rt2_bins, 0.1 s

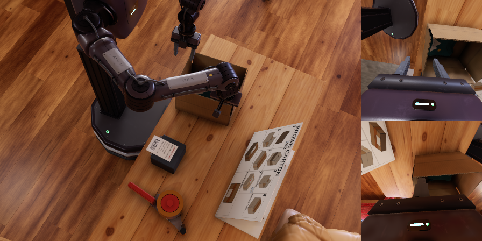R 561 -142 247, -1 26 -97, -100 -3 0, 0. L 325 8 236, 1 -21 -98, 100 3 0, 60. Base. Camera 665 -877 1624, -16 39 -91, 93 38 0

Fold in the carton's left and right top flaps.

0 129 129 128 128 128 128 255 128 128 128 128 128 128 122 128 128 128
